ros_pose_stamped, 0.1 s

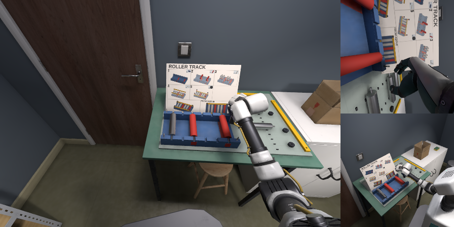R 543 -493 123, 18 -56 -81, 96 29 1, 41, tips 15 19 124, 24 75 126, 7 75 125, -10 40 66, -21 39 60. Base. Camera 71 -22 653, 69 -14 -71, -20 -98 0
pose: {position: {x: 0.5426, y: -0.4934, z: 0.1233}, orientation: {x: 0.570, y: 0.762, z: -0.180, w: 0.250}}
gripper: {position: 0.0411}
thumb: {thumb_x: 0.0150, thumb_y: 0.0189, thumb_z: 0.1243}
index: {index_x: 0.0241, index_y: 0.0749, index_z: 0.1255}
middle: {middle_x: 0.0066, middle_y: 0.0750, middle_z: 0.1253}
ring: {ring_x: -0.0100, ring_y: 0.0400, ring_z: 0.0658}
little: {little_x: -0.0212, little_y: 0.0387, little_z: 0.0599}
base: {forward: 0.0000, left: 0.0000, turn_left: 0.000}

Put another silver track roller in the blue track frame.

pose: {position: {x: 0.5283, y: -0.5378, z: 0.1153}, orientation: {x: 0.636, y: 0.710, z: -0.196, w: 0.231}}
gripper: {position: 0.0409}
thumb: {thumb_x: 0.0150, thumb_y: 0.0184, thumb_z: 0.1243}
index: {index_x: 0.0240, index_y: 0.0747, index_z: 0.1255}
middle: {middle_x: 0.0066, middle_y: 0.0748, middle_z: 0.1252}
ring: {ring_x: -0.0101, ring_y: 0.0401, ring_z: 0.0657}
little: {little_x: -0.0213, little_y: 0.0391, little_z: 0.0594}
